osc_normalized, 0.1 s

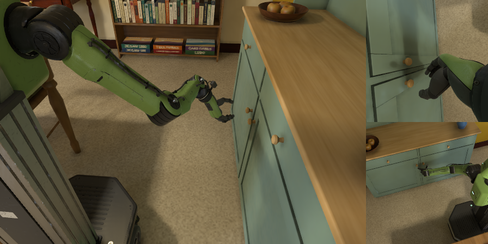R 419 -655 590, 52 -80 -31, -58 -7 -81, 48, tips 15 15 124, 21 78 125, 4 78 125, -12 79 122. Camera -458 -511 1232, 76 7 -64, 9 -100 0

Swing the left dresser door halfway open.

[0.000, 0.000, 0.000, 0.000, 0.000, 0.000, 0.00, 0.000, 0.000, 0.000, 0.000, 0.000, 0.000, 0.000, 0.000, 0.000, 0.000, 0.000, 0.000]
